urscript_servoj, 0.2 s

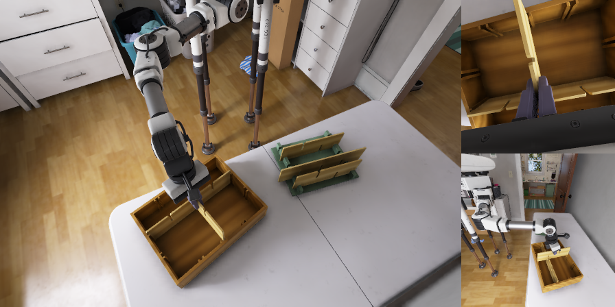R joints 47 89 -88 67 -86 77 -20, 908 -115 870, 22 17 -96, 63 -78 0, 4. Torso joints 596. Base. Camera 1195 -25 1545, -55 1 -83, 3 100 -1
servoj([0.8285, 1.5564, -1.5287, 1.1722, -1.5076, 1.3398, -0.3421])
rq_move(245)
set_torso([0.596])
set_base([0.000, 0.000, 0.0000])

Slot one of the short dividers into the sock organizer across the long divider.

servoj([0.8312, 1.5277, -1.5463, 1.1742, -1.5240, 1.3102, -0.3455])
rq_move(254)
set_base([0.000, 0.000, -0.0001])
